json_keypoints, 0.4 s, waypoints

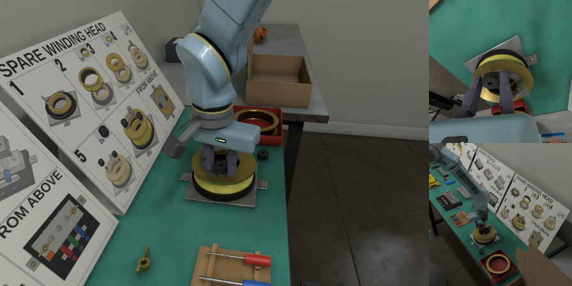R 439 -276 853, 0 1 -100, 97 -26 -1, 31. Camera 370 122 1171, 13 -82 -56, -99 -16 -1
{"arm": {"points": [439.3, -277.0, 973.0, 414.1, -269.2, 853.1, 463.4, -282.4, 852.8]}}

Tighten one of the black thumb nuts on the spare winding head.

{"arm": {"points": [437.1, -262.9, 973.9, 415.9, -277.3, 853.9, 456.5, -246.3, 853.9]}}
